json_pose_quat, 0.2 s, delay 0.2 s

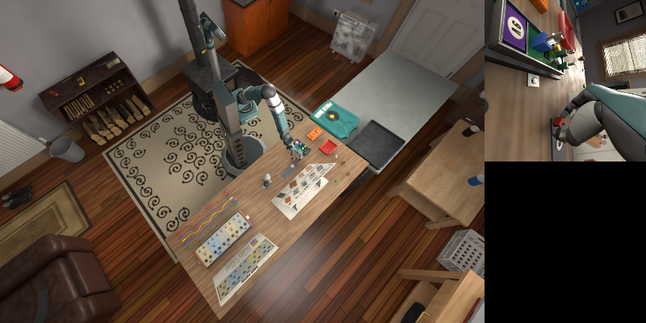R 190 -563 26, -34 -38 -86, 75 -67 0, 11, tips 15 28 124, 15 66 126, 7 43 74. Base. Camera -414 -1037 1551, 14 40 -90, 87 -48 -7
{"arm": {"position": [0.190, -0.563, 0.026], "rotation": [0.110, 0.881, 0.393, -0.240], "gripper": 0.011, "thumb": [0.015, 0.028, 0.124], "index": [0.015, 0.066, 0.126], "middle": [0.007, 0.043, 0.074]}, "base": [0.000, 0.000, 0.000]}

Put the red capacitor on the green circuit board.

{"arm": {"position": [0.190, -0.563, 0.025], "rotation": [0.110, 0.881, 0.393, -0.241], "gripper": 0.005, "thumb": [0.015, 0.029, 0.124], "index": [0.015, 0.060, 0.126]}}
